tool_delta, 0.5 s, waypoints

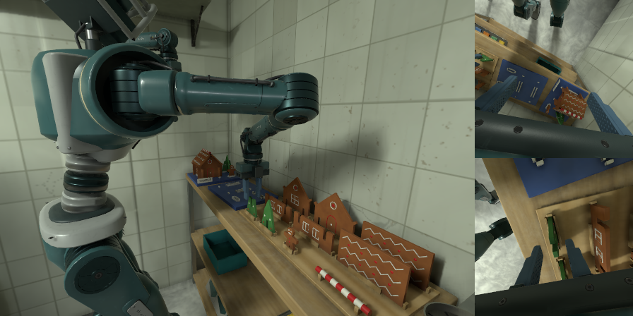R 53 292 712, 0 100 0, 90 0 43, 36. L -267 -62 896, 0 100 0, -68 0 74, 110. Base. Camera 385, 0 22 98, 100 0 0

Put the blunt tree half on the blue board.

R501500543500500500500 L500500500 B500500500
